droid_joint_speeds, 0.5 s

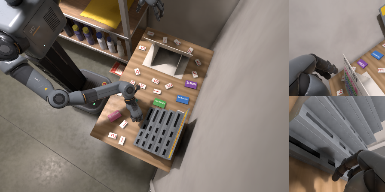R joints 51 27 -72 66 17 -83 85, 666 -194 50, -9 -33 -94, 86 -50 9, 25, tips 17 18 123, 26 75 125, 6 44 75, -13 40 67. L joints -20 140 28 116 105 -43 51, 572 258 431, 0 0 -100, -100 0 0, 96, tips 17 13 122, 29 -106 123, 6 -107 125, -18 -107 121. Torso joints 780. Base. Camera 803 -372 1145, -12 29 -95, 93 38 0

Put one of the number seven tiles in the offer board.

[-0.02, 0.10, 0.02, 0.16, 0.01, -0.08, -0.09, 0.74, 0.000, 0.000, 0.000, 0.000, 0.000, 0.000, 0.000, 0.000, 0.000, 0.000, 0.000, 0.000, 0.00, 0.00, 0.00, 0.00, 0.00, 0.00, 0.00, 0.00, 0.000, 0.000, 0.000, 0.000, 0.000, 0.000, 0.000, 0.000, 0.000, 0.000, 0.000, 0.000, 0.000, 0.000, 0.000, 0.000]
